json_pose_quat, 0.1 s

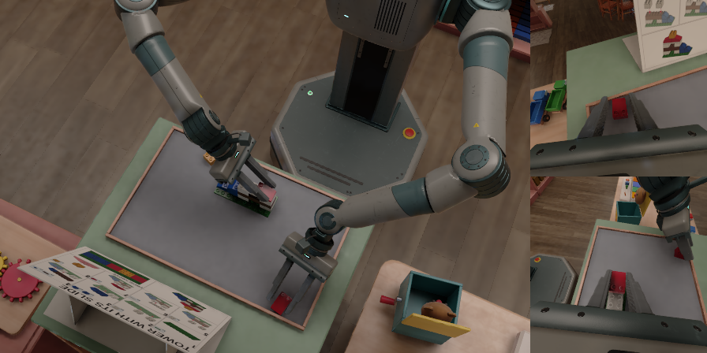R 606 -67 878, 0 65 -76, 100 -1 0, 30. L 832 80 821, 71 -15 -68, -20 -98 0, 46. Base. Camera 1205 196 2365, -39 -17 -91, -43 90 1
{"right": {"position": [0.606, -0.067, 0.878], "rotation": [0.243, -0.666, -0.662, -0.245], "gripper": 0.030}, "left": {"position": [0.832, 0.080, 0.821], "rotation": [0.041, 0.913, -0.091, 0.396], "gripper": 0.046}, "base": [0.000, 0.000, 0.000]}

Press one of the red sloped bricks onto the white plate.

{"right": {"position": [0.606, -0.066, 0.877], "rotation": [0.241, -0.667, -0.662, -0.243], "gripper": 0.046}, "left": {"position": [0.833, 0.081, 0.809], "rotation": [0.042, 0.913, -0.091, 0.397]}}
